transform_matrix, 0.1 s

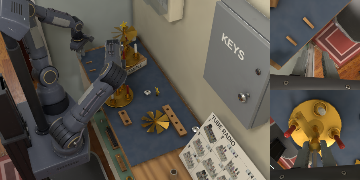R 408 98 152, 0 0 -100, 89 -45 0, 21. L 295 381 137, -1 0 -100, -76 -65 1, 27. Base. Camera 34 -1103 1386, 26 64 -73, 92 -40 -3
right matrix: 0.450 0.893 0.000 0.408 0.893 -0.450 0.001 0.098 0.001 -0.001 -1.000 0.152; gripper: 0.021
left matrix: 0.648 -0.762 -0.006 0.295 -0.762 -0.648 -0.001 0.381 -0.003 0.005 -1.000 0.137; gripper: 0.027
base: 0.000 0.000 0.000

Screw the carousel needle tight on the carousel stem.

right matrix: 0.801 0.598 -0.009 0.408 0.598 -0.801 -0.001 0.097 -0.008 -0.005 -1.000 0.152; gripper: 0.013
left matrix: 0.647 -0.762 -0.006 0.295 -0.762 -0.647 -0.001 0.381 -0.003 0.005 -1.000 0.137
